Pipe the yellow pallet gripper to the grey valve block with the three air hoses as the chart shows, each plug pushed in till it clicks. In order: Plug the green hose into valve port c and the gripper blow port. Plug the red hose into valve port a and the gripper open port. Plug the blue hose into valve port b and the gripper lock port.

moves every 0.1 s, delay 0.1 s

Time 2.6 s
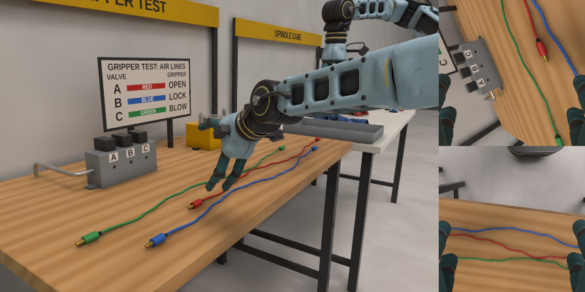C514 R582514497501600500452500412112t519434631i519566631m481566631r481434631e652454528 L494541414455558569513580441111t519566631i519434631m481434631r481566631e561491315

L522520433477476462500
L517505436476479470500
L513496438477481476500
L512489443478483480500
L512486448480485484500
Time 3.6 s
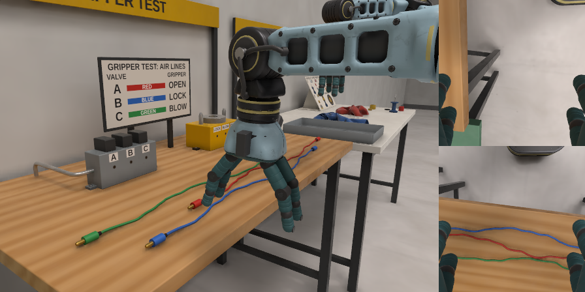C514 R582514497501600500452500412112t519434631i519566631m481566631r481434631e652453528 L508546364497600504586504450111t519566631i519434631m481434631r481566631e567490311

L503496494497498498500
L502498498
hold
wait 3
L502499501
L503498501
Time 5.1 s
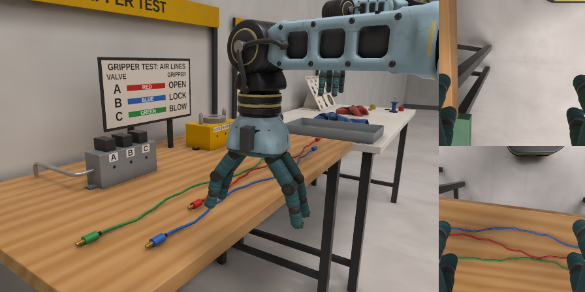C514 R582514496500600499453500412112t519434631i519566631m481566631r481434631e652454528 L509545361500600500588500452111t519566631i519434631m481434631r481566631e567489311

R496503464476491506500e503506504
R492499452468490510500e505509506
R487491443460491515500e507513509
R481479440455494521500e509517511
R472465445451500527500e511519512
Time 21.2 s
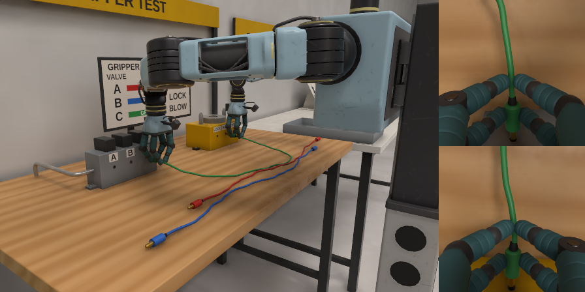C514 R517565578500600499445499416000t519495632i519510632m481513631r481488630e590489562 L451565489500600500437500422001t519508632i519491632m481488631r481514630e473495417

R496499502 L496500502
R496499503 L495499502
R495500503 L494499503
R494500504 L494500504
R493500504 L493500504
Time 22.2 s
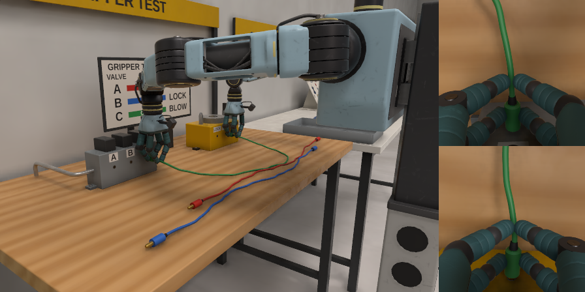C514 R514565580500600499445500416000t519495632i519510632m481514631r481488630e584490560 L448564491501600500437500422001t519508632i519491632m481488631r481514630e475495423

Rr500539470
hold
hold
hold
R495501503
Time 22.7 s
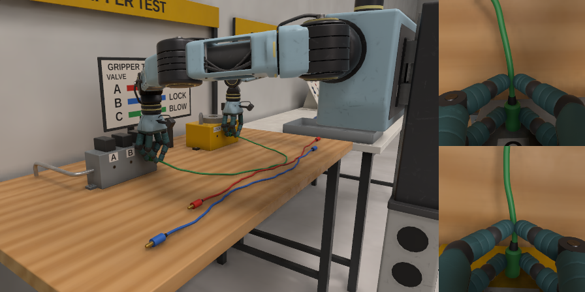C514 R513565581501600500445500416000t519495632i519510632m481514631r481488630e582491559 L448564492501600499437500422001t519508632i519491632m481488631r481514630e475495424

R497500502 L496500502
R499499500 L498499500
R501499499 L500499499
R502499498 L502499497
R503499498 L503499497
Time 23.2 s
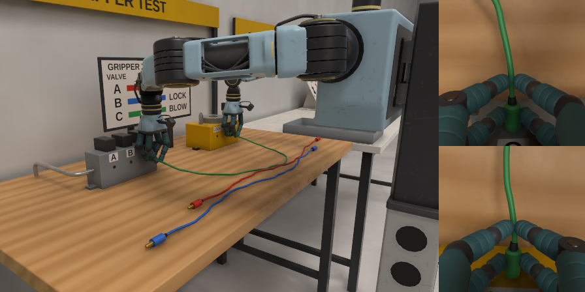C514 R513565581501600500445500416000t519495632i519510632m481514631r481488630e584490560 L448564492500600500437500422001t519508632i519491632m481488631r481514630e475495422

R503499497 L503499497
hold
hold
hold
R503499498t499528480i500460469m500461472r500536474 Lt500471480i500541468m500538472r500462473
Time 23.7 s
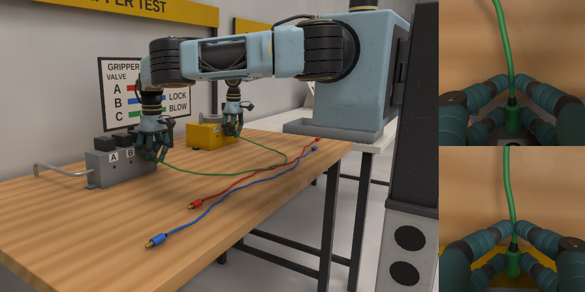C514 R513565581500600500445500416000t519495632i519510632m481514631r481488630e586489561 L448564492500600500437500422001t519508632i519491632m481488631r481514630e474495420

Rt500512491i500478486m500477487r500520489 L502499498t500486490i500523485m500522487r500478488
R502499498t500491498i500503497m500500498r500498499 Lt500506498i500497498m500499499r500500499
Rt500483499i500513499m500509500r500489501 Lt500513500i500487500m500489501r500509501
Rt500482500i500515500m500510500r500489501 Lt500515500i500484500m500488501r500510501
Rt500487501m500510501r500489501 Lt500511501m500488501r500509501
Rt500496501i500505501m500504501r500496501 Lt500504500i500494500m500495500r500504500
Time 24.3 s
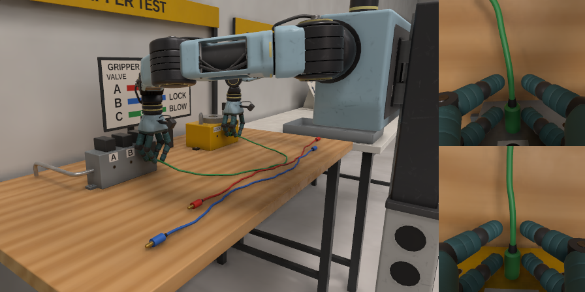C514 R514565580500600500445500416022t519480630i519518630m481520630r481481630e586489561 L448564491500600500437500422021t519519631i519482631m481481631r481520631e474495420

Rt500501500 Li500499500m500499500
Ri500499500m500499500r500501500 Lt500499500i500501500m500502500r500499500
R502496499i500499500 L501497499
R505485498m500499500 L503489497
R511472497500501500500 L505480495500499500500
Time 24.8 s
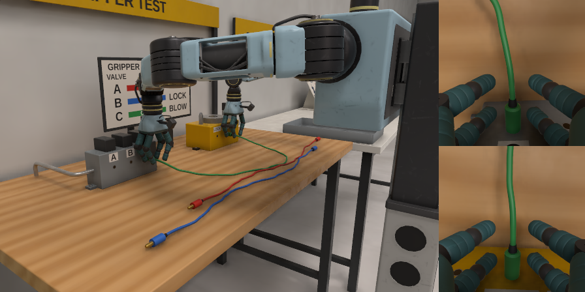C514 R514565580500600500445500416030t519477631i519523631m481523631r481477631e586489561 L448564491500600500437500422030t519523631i519477631m481477631r481523631e474495420

R526464500500507500500 L510471489500494500500
R543464504500514500500 L517468482500486500500
R560474510499523500500 L526472473500477500500
R571487514499531500500e564494507 L533480465500469500500e496486460
R576497517499536499500 L538490459500464499500e498490457
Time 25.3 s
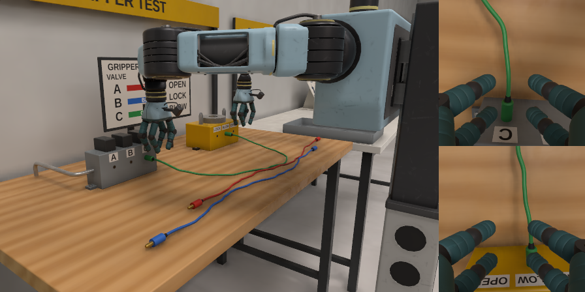C514 R526552581499600501434500425029t519477631i519523631m481523631r481477631e601484565 L453553486499600500449500414029t519523631i519477631m481478631r481523631e472490411

R577502518499538499500e564506497 L539499456500462499500e501494456
R576504518499539499500e565510491 L540504455500462498500
R576505518499539499500 L540506454499462498500
R577504518499539499500 L540507454499461498500
R577505519499539499500 L540509455499461499500
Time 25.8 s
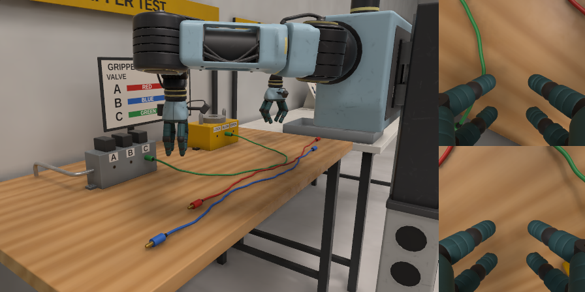C514 R559552589499600500404499472029t519477631i519523631m481523631r481477631e631486562 L469552468499600501502501400029t519523631i519477631m481478631r481523631e472487391

R577508518500539499500 L538514457499461499500
R575512518500539499500 L535519460499462499500
R568519516500539499500 L530523466500462499500
R558525513500538499500 L524525473500463499500
R544528509500532499500 L517523481500468499500
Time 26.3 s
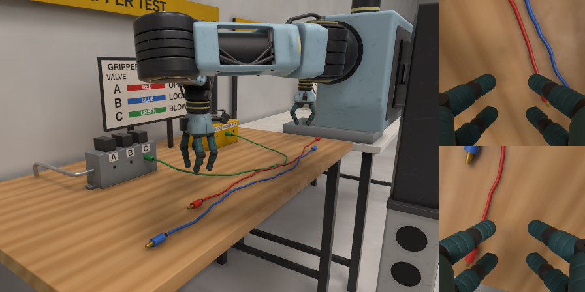C514 R592556596499600500404499529029t519477631i519523631m481523631r481477631e653493551 L485558450499600500557501418029t519523631i519477631m481478631r481523631e477490375

R530526506500525499500 L512519486500476499500
R516517503500515499500 L507512492500486499500
R507508501
hold
hold
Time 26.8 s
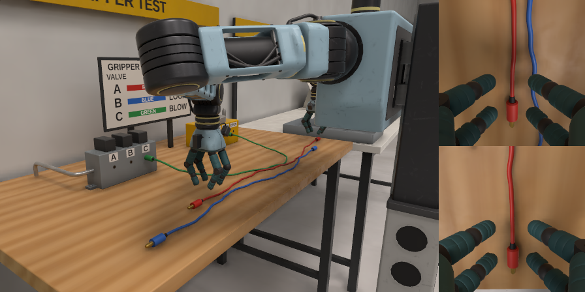C514 R604566599500600499420500560029t519477631i519523631m481523631r481477631e657495547 L490566444500600500580500441029t519523631i519477631m481478631r481523631e479493370

L500500499500500500500
hold
hold
hold
R499499499 L500501499
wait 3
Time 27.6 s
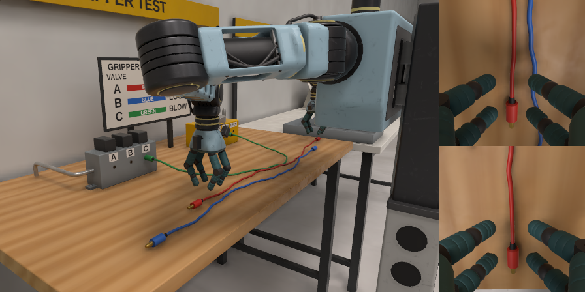C514 R604566599500600500420500560029t519477631i519523631m481523631r481477631e657495547 L489566444500600500581500441029t519523631i519477631m481478631r481523631e479494371

R504506503 L497506495t500496500i500504500m500503500r500496500
R507514507 L495514491500499500500t500492498i500512497m500513496r500488496
R509520510 L493520488t500497500i500503500m500503500r500497500e503500495
R508521510t500504500i500496500m500495500r500505500 L492521488t500492497i500511496m500513496r500488496e503500495
R507518508 L494518490t500498501i500501501m500501501r500499501e503503496
R506514505t500504500i500496500m500495500 L496515492t500497501i500502501m500502501r500498501e502504498
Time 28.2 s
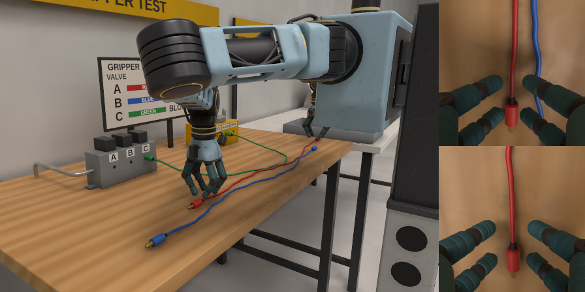C514 R606572603500600499420500560028t519478631i519522631m481522631r481478631e655494548 L487572441500600500581500442016t519517630i519484630m481485630r481516630e480494369

R504508502t500504500i500496500m500495500r500505500 L498509495t500499502i500500502m500501502r500500502
Rt500504500i500496500m500495500r500505500 Lt500497500i500502501m500497501r500503501
Rt500504500i500496500m500495500 Lt500495500i500503500
Rt500504500i500496500m500495500r500505500 Lt500495500i500504500
Rt500504500i500496500m500500499r500499500 Lt500496500i500504500
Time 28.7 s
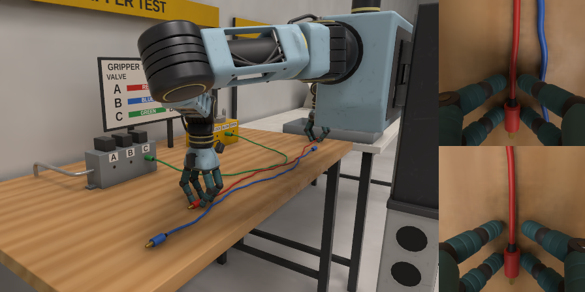C514 R608576604500600500420500560015t519485631i519516631m481515631r481484631e654494549 L486576440500600500581500442008t519512631i519487631m481485631r481516631e481495368

R500499499t500504500i500496500m500500499r500500499 Lt500495500i500504500
Rt500504500i500496500r500500499 Lt500495500i500504500
Rt500504501i500496501 Lt500494500i500505500
Rt500504500i500496500r500500501 Lt500493499i500506499
Rt500505500i500495500 Lt500492497i500510496m500508498r500493498
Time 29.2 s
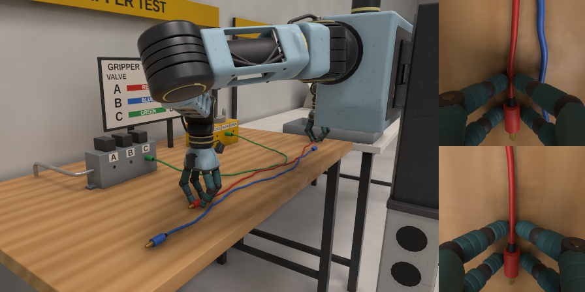C514 R608576604500600500420500560004t519490631i519511631m481516631r481484631e654494549 L486576440500600500581500442003t519508632i519489632m481484631r481516631e481495368

Rt500506499i500494499 Lt500480489i500528484m500527487r500474488
Rt500506499i500493499r500500499 Lt500470479i500542468m500540473r500461474
Rt500508496i500489495m500492497r500510496 Lt500467476i500545462m500542468r500458469
Rt500520489i500471483m500474487r500528486
Rt500530480i500458468m500461474r500541473 Li500544463
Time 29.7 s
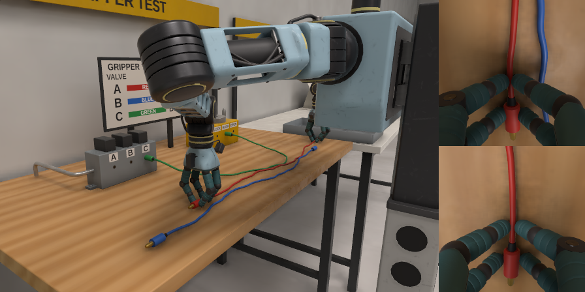C514 R608576604500600500420500560003t519491632i519511633m481515631r481484631e654494549 L486576440500600500581500442001t519507632i519490632m481488630r481513630e481495368

Rt500533477i500456462m500458468r500543468
hold
Rm500459469
Ri500457463
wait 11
R497488498 L498493500
R493477497501499500500 L496485501
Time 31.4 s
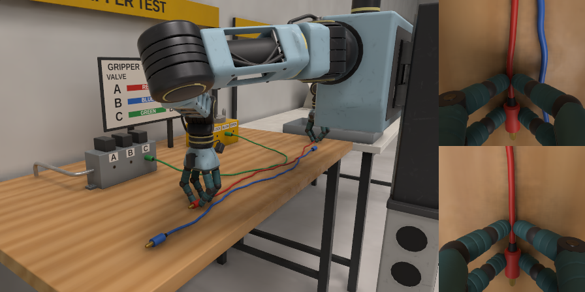C514 R608576604500600500420500560001t519492632i519509631m481513630r481488630e654494549 L486576440500600500581500442001t519507632i519490632m481488630r481513630e481495368

R484464494501493500500 L492476502500506500500
R474459490500486500500 L488470503500514500500
R460462485500477500500 L480467506500524500500
R447470481500469500500 L471467510500531500500
R437481478500465500500 L462473514500536500500
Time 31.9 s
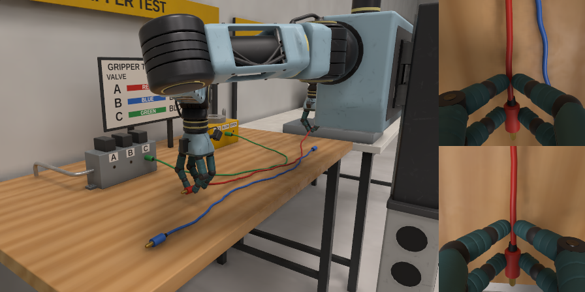C514 R599562602500600500412500548001t519492632i519509631m481513630r481488630e654493550 L482566441500600500572500431001t519507632i519490632m481488630r481513630e481492367

R433491476499463500500 L456481517500538500500
R432497475499462500500e456488524 L452489518500538500500
R432499475500462500500 L451494519500538500500
R432499475500463501500 L451499519501538501500
R432499476500463501500e444487516 L451502519501538501500e492501518
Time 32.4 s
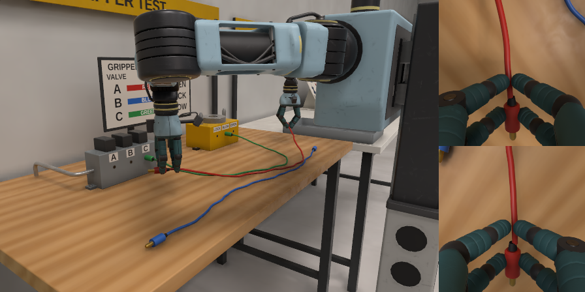C514 R570558593501600500400501494001t519492632i519509631m481513630r481488630e638489560 L463558449501600500524499403001t519507632i519490632m481488630r481513630e477489375

R432501478500463501500e439487512 L454505519501539501500e490502534
R434503481500463501500 L457508518500539501500e489501535
R440508489500463501500 L464512517500539502500
R448513496500463501500 L471513515501537502500
R462515503500469501500 L480513511500532501500
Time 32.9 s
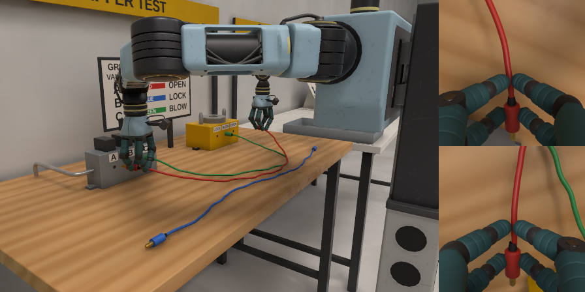C514 R541559585501600499419500441001t519492632i519509631m481513630r481488630e612485565 L443560458501600500466500406001t519507632i519490632m481488630r481513630e473490389

R474514506501476501500t499532477 L486511508500524501500
R487510506501486501500 L493507505500515501500
hold
hold
hold
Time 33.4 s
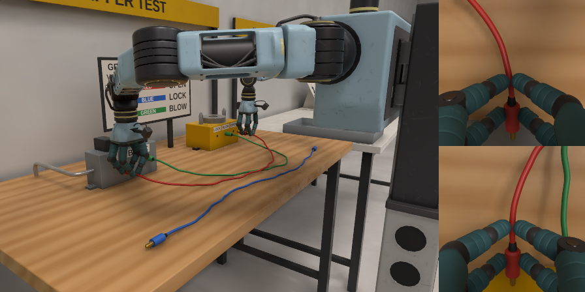C514 R529565587500600499443500418001t519492632i519509631m481513630r481488630e600488565 L437565462501600500437500422001t519507632i519490632m481488630r481513630e472492396

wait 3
R501499500
hold
R502499500
hold
hold
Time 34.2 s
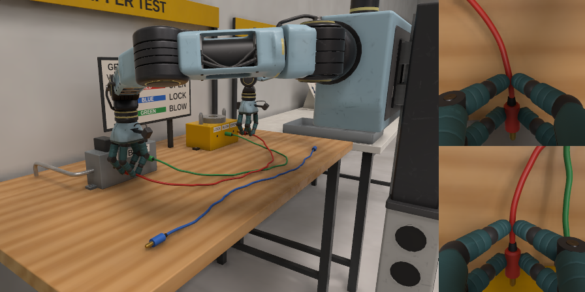C514 R529565587500600500443500418001t519492632i519509631m481513630r481488630e600488565 L437565462500600500437500422001t519507632i519490632m481488630r481513630e472492396

hold
R500499500
R499499501 L499499500
R497500502 L497499502500499500500
R496500503500501500500 L496500504500498500500
R495500503 L496500504
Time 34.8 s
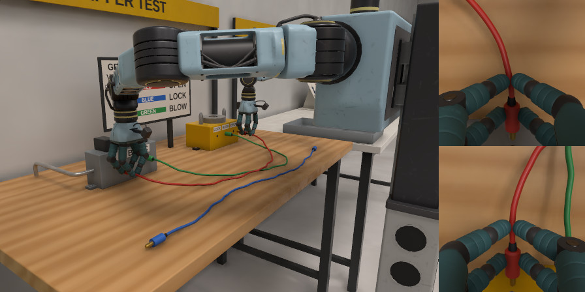C514 R529565587500600500443500418001t519492632i519509631m481513630r481488630e599488564 L436565462500600500437500422001t519507632i519490632m481488630r481513630e472492396

R495499504 L496499504
R496499503 L496499503
R496499503 L496499503
R496499503 L496499503
R496499503 L496499503
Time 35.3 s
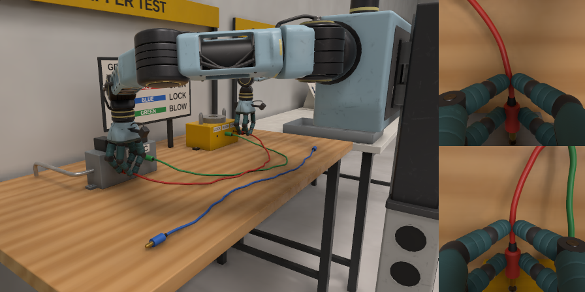C514 R526565589500600500442500419001t519492632i519509631m481513630r481488630e596489564 L434565465501600500438500421001t519507632i519490632m481488630r481513630e472493400

R496499503 L496499503
R496499503 L496499503
R495499503 L495499503
R495499503 L495500503501500501500
R494499504 L494500504
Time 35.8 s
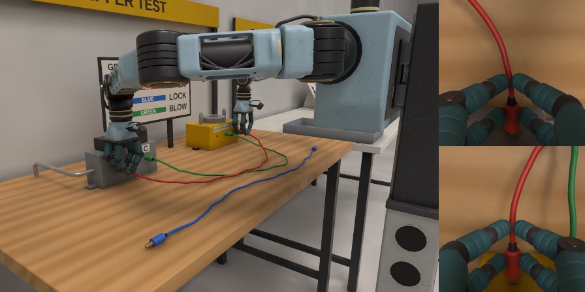C514 R524565591500600499442500419001t519492632i519509631m481513630r481488630e593489563 L432565466501600500438500421001t519507632i519490632m481488630r481513630e472493402

R493500504 L494500504
R493500504 L493500504
R493500505501501501500 L492500505
R492500506 L491500506
R491500506 L490501507
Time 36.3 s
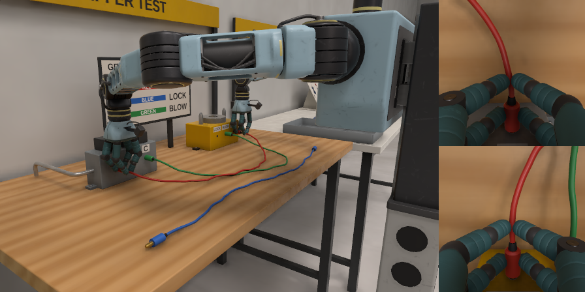C514 R523565592500600500442500419001t519492632i519509631m481513630r481488630e590490562 L431565467500600500438500421001t519507632i519490632m481488630r481513630e472494405

R490500507 L490501507
hold
hold
hold
hold
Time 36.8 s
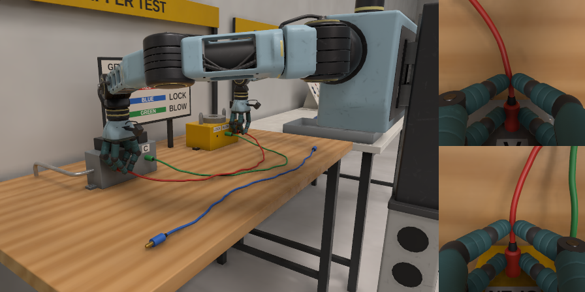C514 R522565593500600500441500419001t519492632i519509631m481513630r481488630e587491561 L430564468500600500438500421001t519507632i519490632m481488630r481513630e472495407

R496500503 L495500503
R499500501 L498500501
R500500500 L500500500
R502500499 L502499498
R503500498e504495501 L502499498e500499494
L503499498e499497498
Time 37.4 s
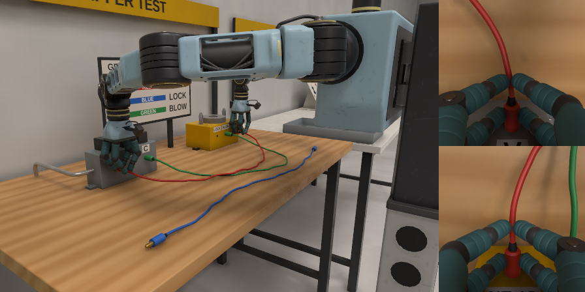C514 R522565593500600500441500419001t519492632i519509631m481513630r481488630e590490562 L430564467500600500438500421001t519507632i519490632m481488630r481513630e472494405

R503499498500500500500i500457464
hold
hold
hold
Rt499529481i500461469m500462473r500537473 L502499498t499471480i500540469m500538473r500463474
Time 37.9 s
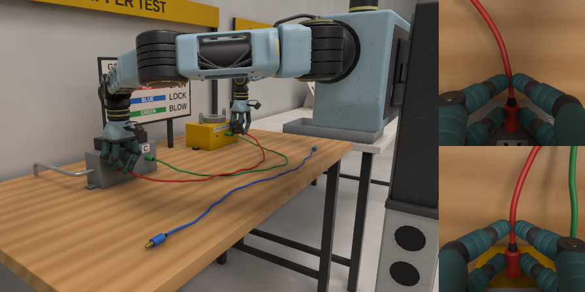C514 R522565592500600500441500419001t519492632i519509631m481513630r481488630e591489563 L430564467500600500438500421001t519507632i519490632m481488630r481513630e471493403

R502499499t499513491i500478486m500478488r500521488 Lt499487491i500523486m500522488r500479489
Rt499493498i500504498m500500499r500498499 Lt499508498i500498498m500499499r500501499
Rt499486500i500514500m500509501r500490501 L502499498t499515499i500487500m500490501r500509501
Rt499485500i500516500m500510501r500489501 Lt499516500i500485500m500489501r500510501
Rt500489501i500514501m500510501r500489501 Lt500511501i500486501m500489501r500510501
Rt500497500i500505500m500504500r500495500 Lt500503500i500495500m500495500r500504500
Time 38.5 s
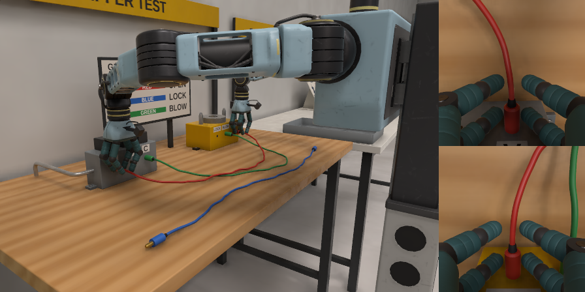C514 R523565592500600500441500419022t518480631i519518631m481519631r481481631e591489563 L431564467500600501438500421021t518520631i519482631m481481631r481519631e472493403

Rr500499500 L500500500m500499500r500501500
Rm500499500 Lr500499500
R501497499 L501497499i500501500
R504488497r500501500 L504488497m500501500
R507477495500501500500 L507476494500498500500
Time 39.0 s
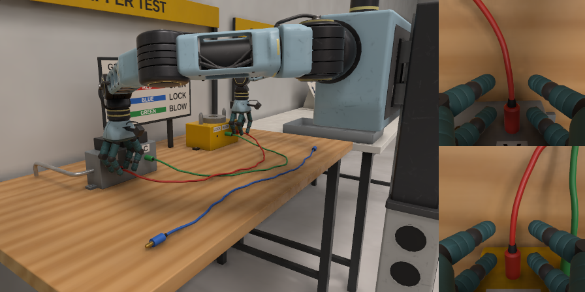C514 R522565592500600500441500419030t518477631i519523631m481523631r481477631e591489563 L430564467500600500438500421030t519523631i519477631m481477631r481523631e472493403

R516468490500506500500 L513467484500493500500
R528466485500513500500 L521465473500486500500
R541472478500523500500e548484506 L529473460500477499500
R552482473499531500500e555490504 L535483451500470499500e512492445
R557493471499535500500e559498501 L538494445499465499500e519496442
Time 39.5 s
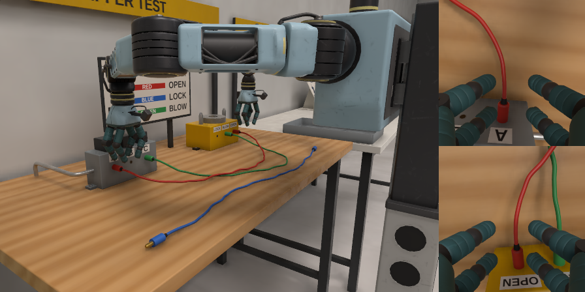C514 R530553588500600501431500428030t518477631i519523631m481523631r481477631e603483565 L436553459499600501450500413029t519523631i519477631m481477631r481523631e472488391

R559500470498537500500e559506497 L539501443499463499500
R560504470499538499500e560510492 L539505442500462498500
R560506470499538499500 L538506442500462498500
R560506469499538499500 L538506442500462498500
R560507469498537499500 L539507442499462499500
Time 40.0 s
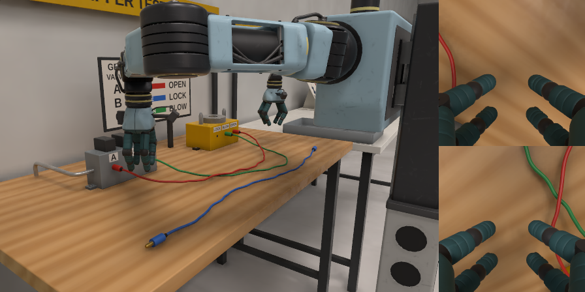C514 R555552575499600501403499475030t518477631i519523631m481523631r481477631e631485562 L452552435499600501503501400029t518523631i519477631m481477631r481523631e483488364

R559511470499537500500 L538511443499462499500
R556516472499538499500 L537515446499462499500
R548522476499538499500 L532521452500462498500
R540526480499537499500e532515471 L527526461500463499500
R529526485499531499500e522511478 L519526472500468499500
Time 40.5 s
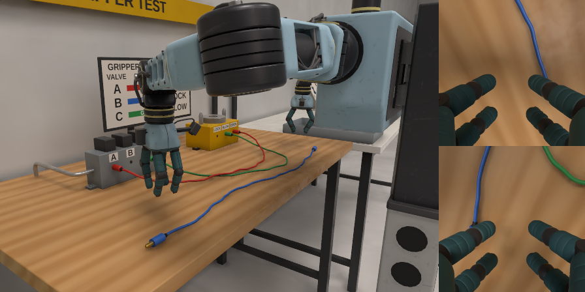C514 R579558562499600501405499530030t518477631i519523631m481523631r481477631e655494549 L467557411499600501556501417029t519523631i519477631m481477631r481523631e504492344

R519522490499524500500e515508484 L513523481499476499500e519503491
R510514494499514500500 L507514490499486499500
hold
L502502499500498500500
R501500500 L501500499
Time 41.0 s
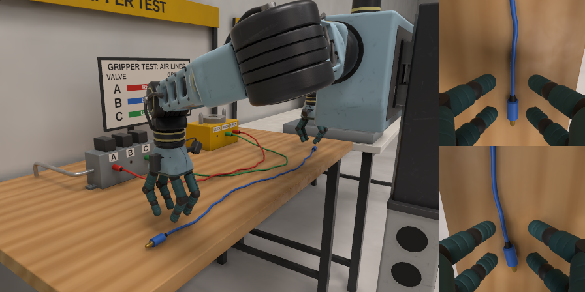C514 R587566557500600500420500560030t518477631i519523631m481523631r481477631e661498542 L472566402500600500580500440029t519523631i519477631m481477631r481523631e512493339

hold
R502501500 L500501499
R505507502500497500500 L498507496
R510514504500493500500 L496514493
R512519506500490500500 L494519490
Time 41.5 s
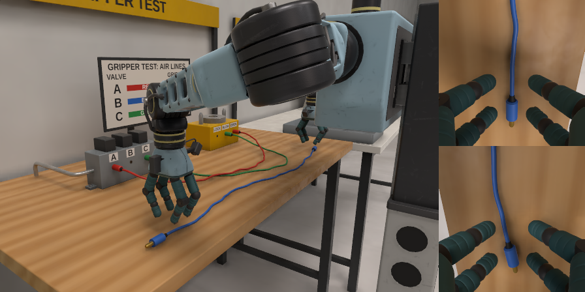C514 R588567558500600500419500559030t518477631i519523631m481523631r481477631e662498542 L472567402500600500581500441029t519523631i519477631m481477631r481523631e512493339

R512521507501489500500t500505500i500496500m500495500r500505500 L494521490500499500500t500495500i500505500m500505500r500495500
R509519507501489500500 L495519491
R507515505500489500500t500505500i500496500m500495500 L496515493t500495500i500505500m500505500
R504509503t500505500i500496500m500495500r500505500 Lt500495500i500505500m500505500r500495500
Rt500505500i500496500m500495500r500504500 L500504498t500495500i500505500m500505500r500495500
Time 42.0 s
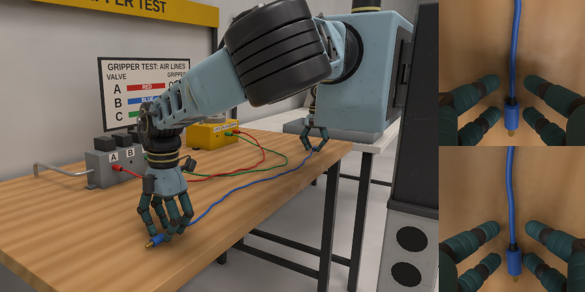C514 R592575561500600500411500545022t518482631i519520631m481519631r481481631e663497541 L470575398500600500581500441020t519518631i519481631m481482631r481519631e510492340

Rt500505500i500496500m500495500r500504500 Lt500495500i500505500m500505500
Rt500505500i500496500m500495500r500505500 Lt500495500i500505500m500505500r500495500
Rt500505500i500496500m500500499r500499500 Lt500495500i500505500m500500499r500501500
Rt500505500i500496500m500500499r500499500 Lt500495500i500505500m500500499
Rt500505500i500496500 Lt500495500i500505500r500501499
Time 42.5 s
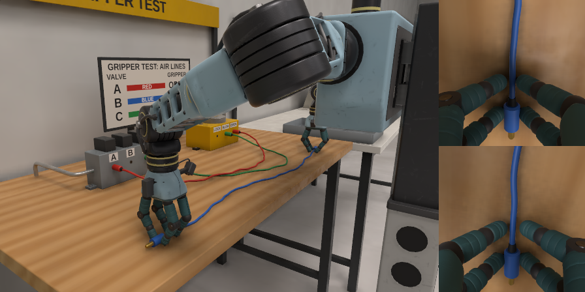C514 R593576561500600500410500543009t518489631i519515631m481515632r481485631e663497541 L469576398500600500581500441006t518511631i519488631m481485632r481515632e510492340

Rt500505500i500496501 Lt500495500i500505500
Rt500505500i500496500 Lt500494500i500506500
R500500500t500506500i500495500 Lt500497499i500503499r500499500
Rt500507499i500493499 Lt500485492i500521489m500519492r500481492
Rt500504498i500496498r500502499 Lt500474484i500537475m500535480r500465480
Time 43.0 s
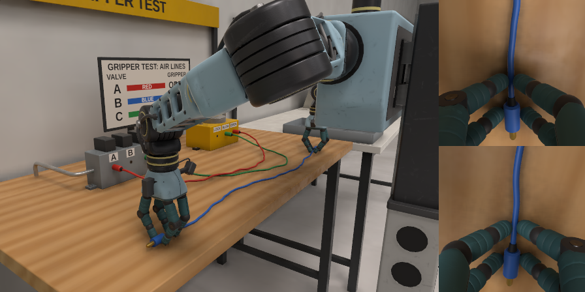C514 R593576561500600500410500543003t518493632i519513632m481515631r481484631e663497541 L470576398500600500581500441003t518509633i519489633m481484631r481516631e510492340

Rt500516491i500478489m500481492r500520491 Lt500467476i500545461m500543468r500457468
Rt500526483i500463475m500466480r500536479 L500500500i500545462r500459469
Rt500533475i500454463m500457468r500543468 Lt500467477i500544463
hold
Rr500540469
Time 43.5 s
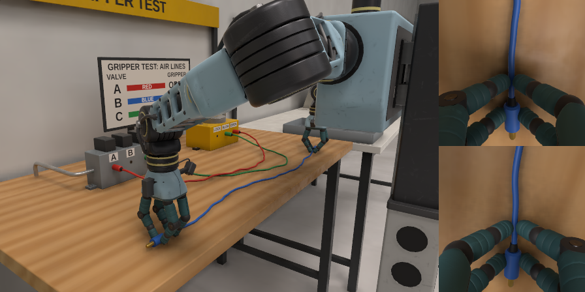C514 R593576561500600500410500543001t518494632i519511632m481514630r481488630e662497541 L469576398500600500581500441001t518508632i519491632m481488630r481513630e510492340

R499496500i500456464 L500496501
R496486500 L499486504
R490474499501497500500 L498474509500502500500
R482463498501492500500 L496464518500508500500
R469460497500485500500 L493460529500517500500
